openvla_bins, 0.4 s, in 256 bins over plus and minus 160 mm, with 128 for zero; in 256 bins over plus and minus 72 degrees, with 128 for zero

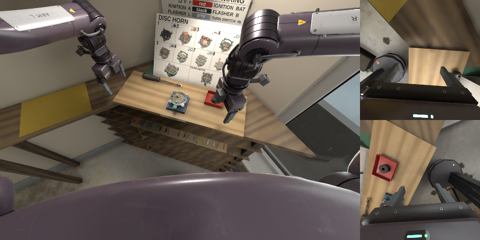R 160 -36 529, 0 50 87, 21 85 -49, 80. L -297 -173 651, 0 50 87, 32 -82 48, 110. Base. Camera 590, 0 -50 -86

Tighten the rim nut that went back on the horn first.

done
